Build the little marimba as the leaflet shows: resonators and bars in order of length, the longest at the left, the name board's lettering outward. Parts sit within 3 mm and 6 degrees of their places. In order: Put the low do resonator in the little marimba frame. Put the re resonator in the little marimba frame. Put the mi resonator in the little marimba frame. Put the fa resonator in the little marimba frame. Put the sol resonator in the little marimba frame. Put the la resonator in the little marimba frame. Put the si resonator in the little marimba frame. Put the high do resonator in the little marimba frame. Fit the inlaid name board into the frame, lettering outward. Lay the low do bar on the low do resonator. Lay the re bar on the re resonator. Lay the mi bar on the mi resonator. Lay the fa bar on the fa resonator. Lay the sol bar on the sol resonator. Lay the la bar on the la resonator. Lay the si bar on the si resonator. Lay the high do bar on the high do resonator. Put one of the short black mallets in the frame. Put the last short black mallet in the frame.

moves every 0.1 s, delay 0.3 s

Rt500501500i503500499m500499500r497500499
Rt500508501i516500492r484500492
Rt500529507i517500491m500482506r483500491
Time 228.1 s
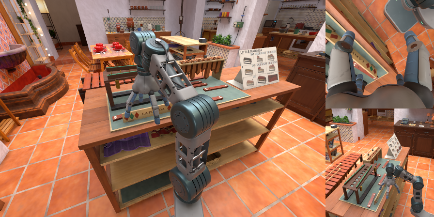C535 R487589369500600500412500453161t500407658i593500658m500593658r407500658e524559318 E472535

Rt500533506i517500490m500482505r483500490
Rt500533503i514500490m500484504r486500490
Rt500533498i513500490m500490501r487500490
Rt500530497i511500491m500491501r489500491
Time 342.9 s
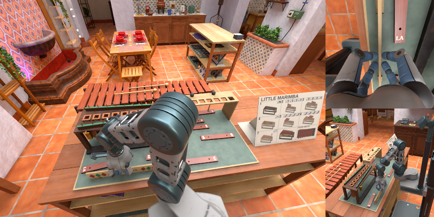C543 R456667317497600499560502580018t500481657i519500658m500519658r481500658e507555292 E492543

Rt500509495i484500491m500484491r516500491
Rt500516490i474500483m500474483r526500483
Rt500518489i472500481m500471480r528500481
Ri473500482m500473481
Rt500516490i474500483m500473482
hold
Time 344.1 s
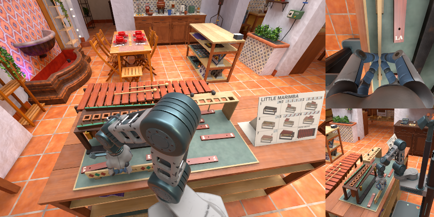C543 R457663317497600499560502580010t500485656i514500656m500514657r485500657e511555289 E492543

R500447501500500498500
R500447504
R500450510
R502455519
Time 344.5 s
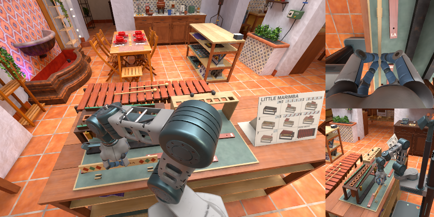C543 R456642317499600501560500580010t500485656i514500656m500514657r485500656e519556285 E492543

R503464529
R503474538
R503484542
R504493544
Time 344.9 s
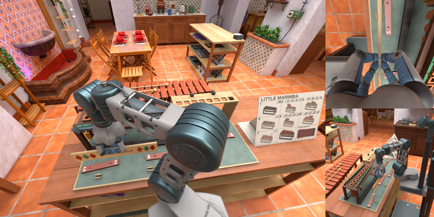C543 R457622322499600500560500580010t500485656i514500656m500514657r485500656e519556286 E492543

R504499543
R503502541
R501504534
R500506524
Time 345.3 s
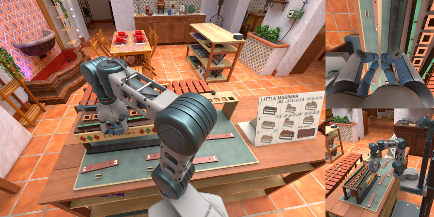C543 R458616340500600500560500580010t500485656i514500656m500514657r485500656e513555295 E492543

R499505514
hold
hold
hold
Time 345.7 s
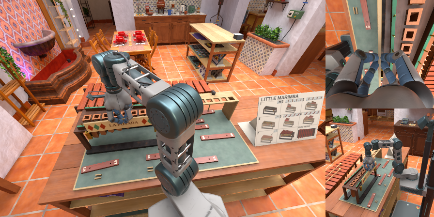C543 R459618353500600500560500580010t500485656i514500656m500514657r485500656e509556302 E492543

R500503500t500515492
R500506500500500499500
R500507500
R500506500
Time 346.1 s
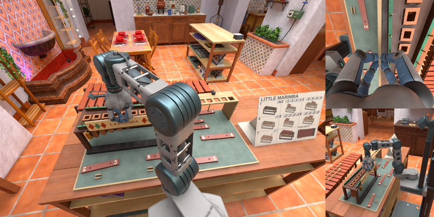C543 R458619353500600500560500580010t500485656i514500656m500514657r485500656e509556302 E492543

R500503502
R499500504
R497499503
R494499501
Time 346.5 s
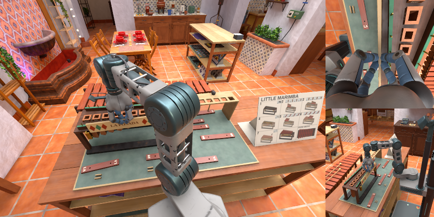C543 R459621354501600500560500580010t500485656i514500656m500514657r485500656e509556303 E492543

R491499499
R489500498
R490500498
R493500499
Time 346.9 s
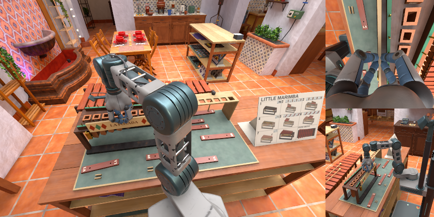C543 R457621355501600500560500580010t500485656i514500656m500514657r485500656e507557304 E492543

R497501500
R499503500
R499506500
R499508500
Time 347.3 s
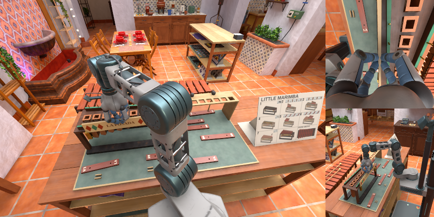C543 R453621354501600500560500580010t500485656i514500656m500514657r485500656e505557304 E492543

R499510499
R499513499
R500513499
R500512499m500472481
